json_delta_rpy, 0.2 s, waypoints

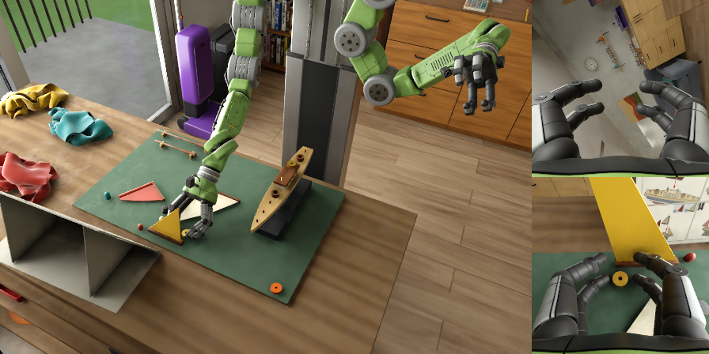R 685 -81 38, 82 -1 -57, 0 -100 1, 36, tips 19 -26 146, 18 26 147, -18 26 147, -18 -26 147. L 342 481 436, 100 0 -9, -8 50 -86, 46, tips 18 31 131, 18 -31 131, -18 -31 131, -18 31 131. Base. Camera 1239 441 935, -65 -32 -69, -46 89 1

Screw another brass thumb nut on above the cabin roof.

{"right": {"position": {"x": -0.3, "y": 0.7, "z": -2.6}, "rotation": {"roll": 0.4, "pitch": 0.2, "yaw": 0.5}, "thumb": {"thumb_x": 0.0, "thumb_y": -0.1, "thumb_z": 0.0}, "index": {"index_x": 0.0, "index_y": -0.2, "index_z": -0.1}, "middle": {"middle_x": 0.0, "middle_y": 0.1, "middle_z": -0.1}, "ring": {"ring_x": 0.0, "ring_y": -0.5, "ring_z": 0.0}}, "left": {"position": {"x": -0.2, "y": -0.1, "z": 0.0}, "rotation": {"roll": -0.1, "pitch": 0.0, "yaw": 0.0}, "thumb": {"thumb_x": 0.0, "thumb_y": 0.0, "thumb_z": 0.1}, "index": {"index_x": 0.0, "index_y": 0.1, "index_z": 0.1}, "middle": {"middle_x": 0.0, "middle_y": 0.4, "middle_z": -0.1}, "ring": {"ring_x": 0.0, "ring_y": 0.0, "ring_z": 0.1}}, "base": {"forward": 0.0, "left": -0.1, "turn_left": 0.0}}
